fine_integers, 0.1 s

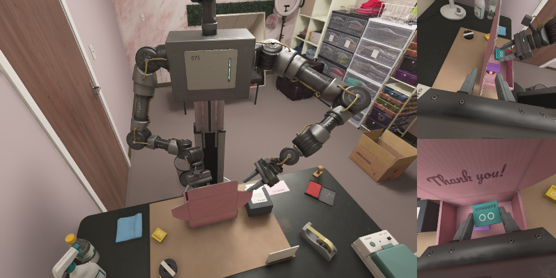R 416 -62 882, 62 18 -76, 28 -96 0, 54. L 456 128 1012, 13 -75 -64, -99 -17 0, 40. Base. Camera 961 -57 1709, -76 3 -65, 6 100 -2
41581,-6191,88169,-28366,-4048,-10427,5447,45625,12790,101198,18687,-15702,8690,4031,0,0,0

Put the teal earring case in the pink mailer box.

42053,-3349,87963,-28109,-4892,-10194,5025,45565,12797,101202,18691,-15693,8670,4031,0,1,-3
